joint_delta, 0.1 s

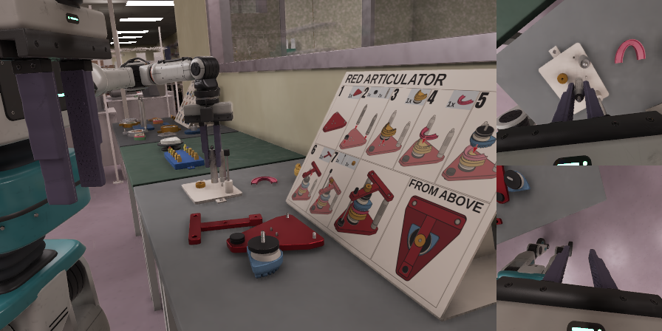R joints -27 122 50 120 124 -91 52, 345 -275 1139, 0 0 -100, -3 -100 0, 43. L joints 116 88 -114 123 92 -92 128, 338 397 985, 0 0 -100, 100 6 0, 20. Torso joints 404. Base. Camera 557 -610 1238, -11 96 -25, 99 10 -7

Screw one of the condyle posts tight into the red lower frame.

R500499500500500500499500 L577443446535541505598496 B500500500
